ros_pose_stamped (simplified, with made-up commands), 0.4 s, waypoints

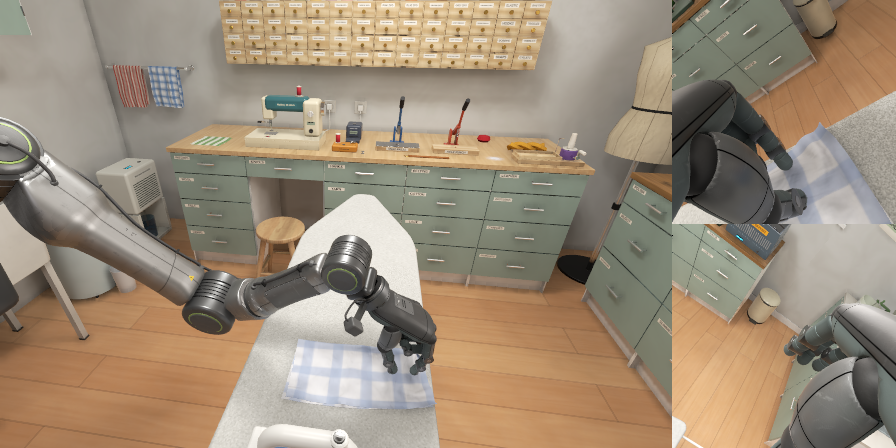R 709 44 1567, 0 0 -100, 100 0 0, 114, tips 18 -13 147, 25 124 148, 5 125 149, -15 125 145, -33 123 122. L 759 281 922, 0 0 -100, -100 -8 0, 10, tips 18 -36 148, 18 -76 150, 7 -52 89, -12 -48 79, -25 -46 71. Camera 686 -169 1469, -11 87 -48, 99 14 1
right_pose: {position: {x: 0.7088, y: 0.0440, z: 1.5669}, orientation: {x: 0.707, y: 0.707, z: -0.002, w: 0.000}}
right_gripper: {position: 0.1142}
right_thumb: {thumb_x: 0.0177, thumb_y: -0.0127, thumb_z: 0.1470}
right_index: {index_x: 0.0251, index_y: 0.1241, index_z: 0.1484}
right_middle: {middle_x: 0.0047, middle_y: 0.1246, middle_z: 0.1491}
right_ring: {ring_x: -0.0149, ring_y: 0.1251, ring_z: 0.1447}
right_little: {little_x: -0.0334, little_y: 0.1229, little_z: 0.1224}
left_pose: {position: {x: 0.7592, y: 0.2815, z: 0.9221}, orientation: {x: 0.736, y: -0.677, z: 0.000, w: 0.002}}
left_gripper: {position: 0.0103}
left_thumb: {thumb_x: 0.0179, thumb_y: -0.0356, thumb_z: 0.1483}
left_index: {index_x: 0.0184, index_y: -0.0755, index_z: 0.1495}
left_middle: {middle_x: 0.0071, middle_y: -0.0519, middle_z: 0.0890}
left_ring: {ring_x: -0.0118, ring_y: -0.0478, ring_z: 0.0789}
left_little: {little_x: -0.0249, little_y: -0.0465, little_z: 0.0709}

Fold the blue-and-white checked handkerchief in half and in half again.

right_pose: {position: {x: 0.7089, y: 0.0442, z: 1.5668}, orientation: {x: 0.707, y: 0.707, z: -0.002, w: 0.000}}
left_pose: {position: {x: 0.7647, y: 0.2834, z: 0.9194}, orientation: {x: 0.736, y: -0.677, z: 0.000, w: 0.001}}
left_gripper: {position: 0.0306}
left_thumb: {thumb_x: 0.0179, thumb_y: -0.0220, thumb_z: 0.1483}
left_index: {index_x: 0.0184, index_y: -0.0891, index_z: 0.1495}
left_middle: {middle_x: 0.0071, middle_y: -0.0517, middle_z: 0.0891}
left_ring: {ring_x: -0.0116, ring_y: -0.0479, ring_z: 0.0794}
left_little: {little_x: -0.0243, little_y: -0.0465, little_z: 0.0712}
